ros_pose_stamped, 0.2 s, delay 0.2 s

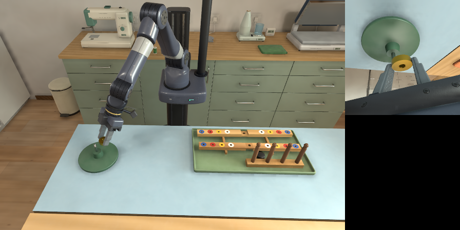R 609 -284 112, 33 -38 -86, 76 65 0, 39. Base. Camera 1226 27 766, -77 -4 -64, -4 100 -1
pose: {position: {x: 0.6088, y: -0.2844, z: 0.1122}, orientation: {x: 0.404, y: 0.876, z: -0.108, w: 0.238}}
gripper: {position: 0.0388}
base: {forward: 0.0000, left: 0.0000, turn_left: 0.000}

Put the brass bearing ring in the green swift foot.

pose: {position: {x: 0.6065, y: -0.3292, z: 0.1130}, orientation: {x: 0.416, y: 0.870, z: -0.113, w: 0.239}}
gripper: {position: 0.0288}
